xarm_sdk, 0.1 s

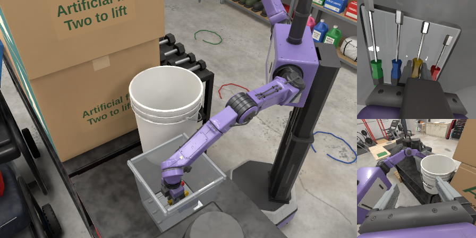R 440 -80 1459, -14 90 -41, 98 19 8, 94. L 479 635 906, -1 0 -100, 72 -70 0, 25. Camera 331 1334 2045, 13 -71 -69, -98 -18 0
right.set_servo_cartesian([439.6, -79.8, 1458.9, 169.3, -65.5, 110.5])
right.set_gripper_position(850)
left.set_servo_cartesian([479.4, 634.9, 906.0, -179.8, 0.4, 45.8])
left.set_gripper_position(228)

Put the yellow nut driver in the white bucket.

right.set_servo_cartesian([439.5, -79.9, 1458.9, 169.3, -65.5, 110.5])
left.set_servo_cartesian([479.6, 635.0, 909.3, -179.7, 0.4, 45.8])
left.set_gripper_position(4)
